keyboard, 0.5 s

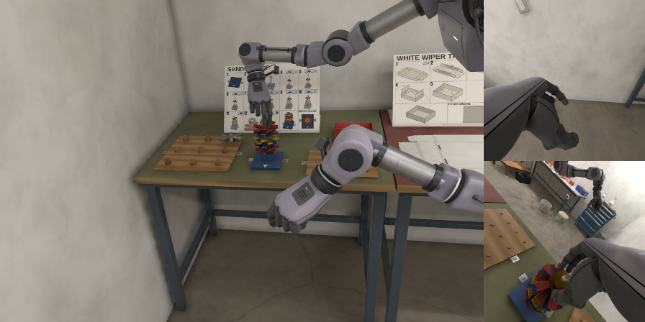R 33 543 1312, 0 100 0, 10 0 -100, 42, tips 15 18 124, 23 75 125, 5 76 126, -11 40 66, -27 37 59. L 54 534 694, -6 93 36, 95 -6 32, 36, tips 15 -11 124, 24 -82 126, 5 -43 74, -11 -40 66, -27 -38 59. Base. Camera 1494, -5 47 88, 100 10 0

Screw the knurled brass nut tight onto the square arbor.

R> a1 r1 e2 x29 thumb 0 9 0 index -1 -11 0 middle 0 -10 0
